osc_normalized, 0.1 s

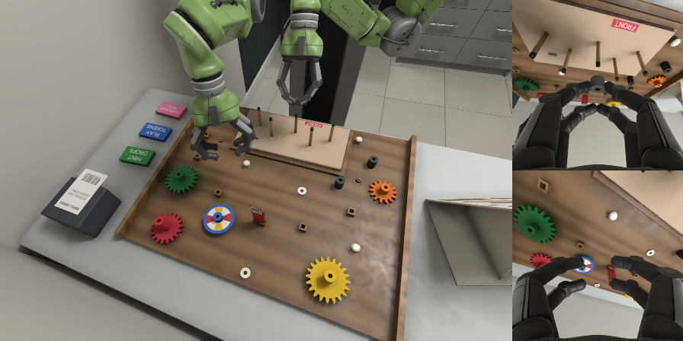R 554 -101 143, 23 13 -97, -50 86 0, 34, tips 18 -25 131, 18 25 130, -18 25 131, -18 -25 131. L 369 8 162, 56 10 -82, -18 98 0, 16, tips 18 15 146, 18 -16 146, -18 -7 143, -18 6 143. Base. Camera 838 122 596, -48 -26 -84, -35 93 -9

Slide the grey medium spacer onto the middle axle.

[0.000, 0.000, 0.000, 0.000, 0.000, 0.000, 0.46, 0.000, 0.000, 0.000, 0.000, 0.000, 0.000, 0.000, 0.000, 0.000, 0.000, 0.000, 0.000, -0.004, 0.001, -0.023, 0.000, 0.000, 0.000, 0.99, 0.000, 0.000, 0.000, 0.000, 0.000, 0.000, 0.000, 0.000, 0.000, 0.000, 0.000, 0.000, 0.000, 0.000, 0.000]
